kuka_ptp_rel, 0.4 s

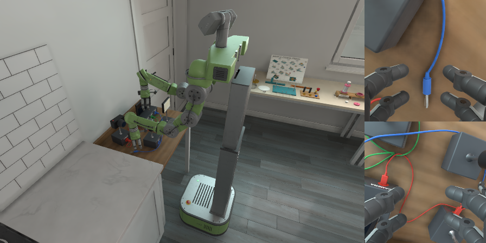R joints -15 24 34 57 114 163 12, 570 -36 246, -7 10 -99, -38 92 12, 47, tips 18 -31 146, 18 31 146, -18 31 146, -18 -32 147. L joints 1 11 21 65 139 123 82, 526 200 62, -6 -4 -100, -59 80 0, 39, tips 19 28 147, 18 -27 147, -18 -27 147, -18 28 147. Torso joints 820. Base. Camera -211 1103 1111, 31 -74 -60, -92 -39 0

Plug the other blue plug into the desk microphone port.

R: PTP_REL {A1 0.01, A2 0.05, A3 -0.07, A4 0.00, A5 0.04, A6 -0.03, A7 0.02}
R: GRIP(46.8)
L: PTP_REL {A1 0.81, A2 1.91, A3 -4.12, A4 -2.98, A5 4.46, A6 -7.84, A7 -1.08}
L: GRIP(25.6)
L: SET_thumb({thumb_x 0.0, thumb_y -7.8, thumb_z 0.2})
L: SET_index({index_x 0.0, index_y 7.2, index_z -0.1})
L: SET_middle({middle_x 0.0, middle_y 6.7, middle_z -0.1})
L: SET_ring({ring_x 0.0, ring_y -7.1, ring_z -0.1})
